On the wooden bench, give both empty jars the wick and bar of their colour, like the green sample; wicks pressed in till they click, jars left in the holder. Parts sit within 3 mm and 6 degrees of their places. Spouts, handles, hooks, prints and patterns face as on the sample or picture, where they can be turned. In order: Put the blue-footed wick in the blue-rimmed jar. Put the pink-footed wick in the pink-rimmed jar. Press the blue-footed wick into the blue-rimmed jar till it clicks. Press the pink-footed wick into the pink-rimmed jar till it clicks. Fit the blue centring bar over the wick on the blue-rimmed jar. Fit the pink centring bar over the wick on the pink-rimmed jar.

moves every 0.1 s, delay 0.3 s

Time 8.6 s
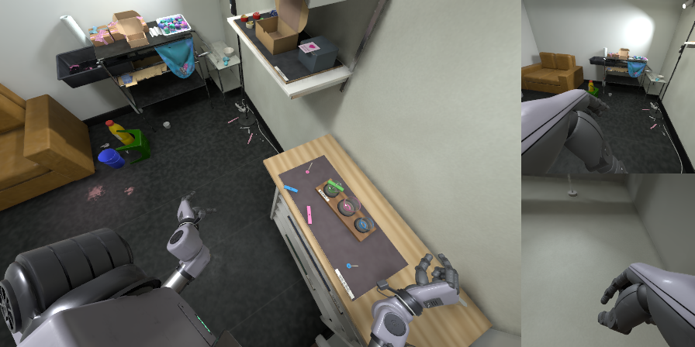C562 R628644255549521585559420485004t514533625i522560626m505543575r489540566l473538560e539651155 L440672306534578552583501445096t515512623i526395624m505394625r484394622l460398603e408631195

R479527490483478517500
R484528486481484518500
R487529482480488518500
R491529478480493518500
R495526476481497516500
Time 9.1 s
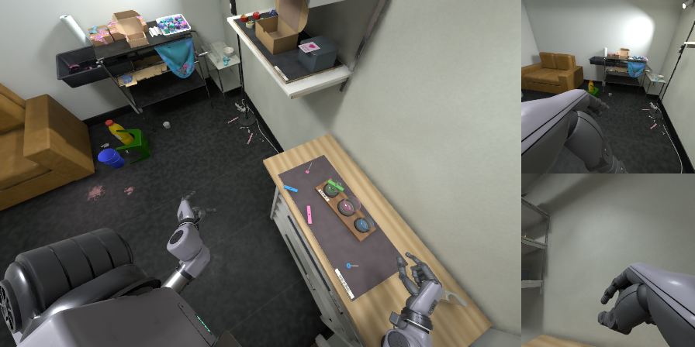C562 R613656254498546589572439534004t514533625i522560626m505543575r489540566l473538560e546644140 L441672306534578552583501445096t515512623i526395624m505394625r484394622l460398603e408631195

R497523476481500514500
R500519477483502512500
R501516479485503510500
R502512481487503507500
R502509485490504505500
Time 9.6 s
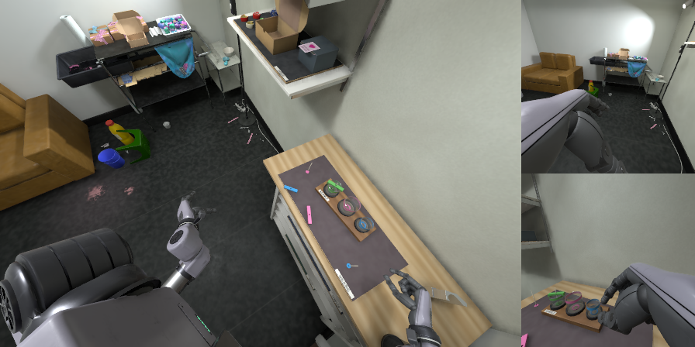C562 R609671241474570567581478555004t514533625i522560626m505543575r489540566l473538560e552636131 L441672306534578552583501445096t515512623i526395624m505394625r484394622l460398603e408631195

R502507488492504504500
R501504492495502503500
R501502495497501502500
hold
hold
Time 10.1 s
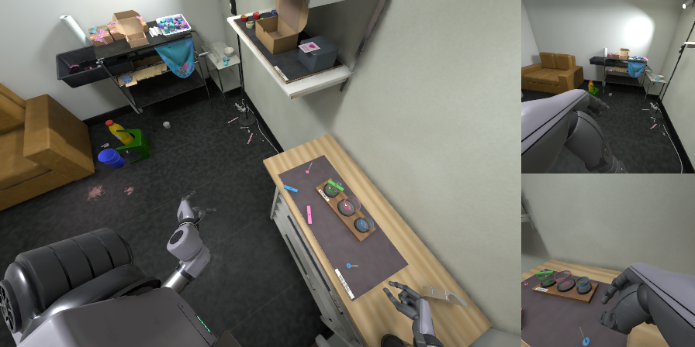C562 R610677232469578554586499551004t514533625i522560626m505543575r489540566l473538560e555632127 L440672306534578552583501445096t515512623i526395624m505394625r484394622l460398603e408631195

hold
R500508502
R499517503
R497527505
R496533507500500499500
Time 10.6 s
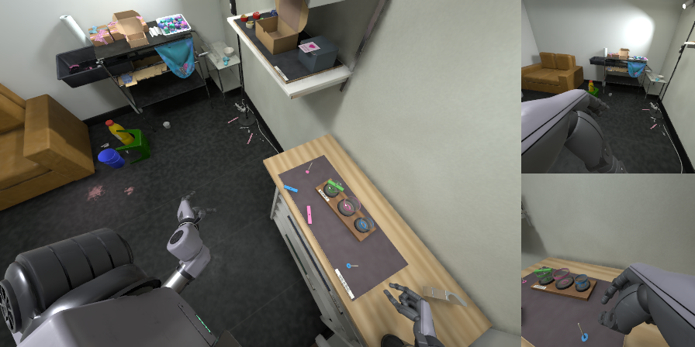C562 R610677231468579553586500551004t514533625i522560626m505543575r489540566l473538560e556631126 L441672306534578552583501445096t515512623i526395624m505394625r484394622l460398603e408631195

R494535511
R493534514
R492526514
R493517512
R496509507
